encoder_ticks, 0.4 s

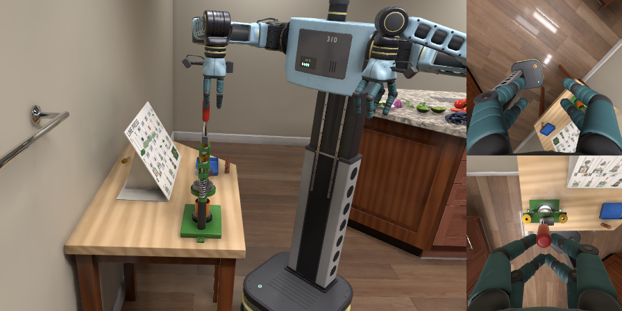R joints 91 31 -83 88 -89 98 13, 508 -111 1178, 0 0 -100, -71 -71 0, 15, tips 18 -16 130, 19 15 131, -19 6 130, -19 -4 131. L joints 85 85 -63 140 -73 105 46, 303 279 1217, -1 0 -100, 98 -18 -1, 54, tips 18 35 131, 19 -35 131, -19 -36 131, -19 35 131. Torso joints 859. Base. Camera 1246 633 1455, -69 -61 -39, -68 73 6
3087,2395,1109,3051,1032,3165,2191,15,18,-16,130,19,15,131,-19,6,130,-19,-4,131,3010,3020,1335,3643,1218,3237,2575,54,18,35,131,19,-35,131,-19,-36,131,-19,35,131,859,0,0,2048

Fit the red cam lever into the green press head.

3076,2398,1103,3055,1023,3153,2192,0,18,3,122,19,-15,114,-19,-22,112,-19,25,110,3010,3020,1335,3643,1218,3237,2575,54,18,35,131,19,-35,131,-19,-35,131,-19,35,131,859,0,0,2048
